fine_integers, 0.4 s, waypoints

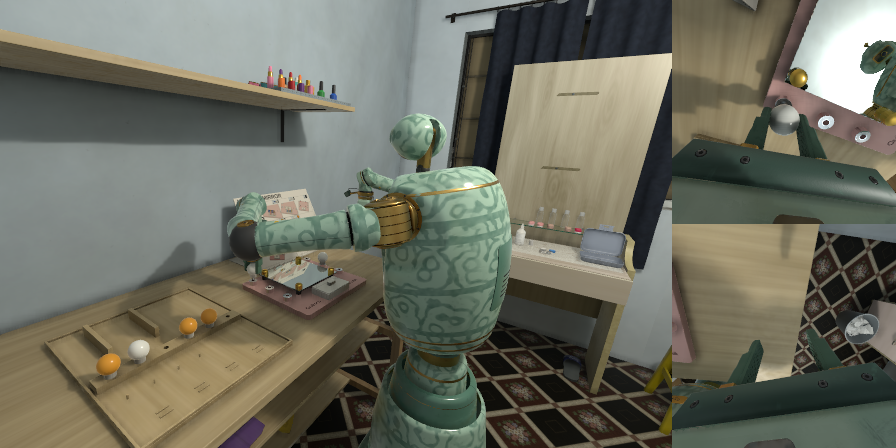R 457 -305 144, 0 -1 -100, 34 -94 1, 62. L 572 221 78, 0 0 -100, -99 -14 0, 36. Base. Camera -184 871 500, 54 -80 -26, -82 -57 5
45717,-30480,14382,30881,5419,25,6158,57195,22125,7801,23674,-20641,-4,3552,0,0,0

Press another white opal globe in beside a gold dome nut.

45712,-30488,14385,30879,5419,25,6158,57196,22120,5967,23696,-20660,12,2584,2,6,-2
